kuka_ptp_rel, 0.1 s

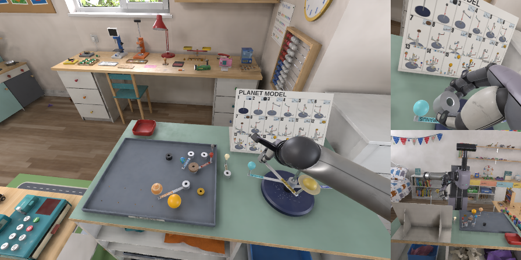R joints 113 88 74 130 -123 -77 101, 465 -288 1004, 28 25 -93, 65 -76 -1, 22, tips 12 21 104, 21 56 106, 5 56 105, -9 35 48. Torso joints 757. Base. Head -8 41. Camera 134 -14 1438, 75 -10 -65, -14 -99 0

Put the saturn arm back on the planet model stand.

PTP_REL {A1 1.91, A2 2.18, A3 1.80, A4 -3.21, A5 4.45, A6 0.16, A7 -9.14}
GRIP(7.1)
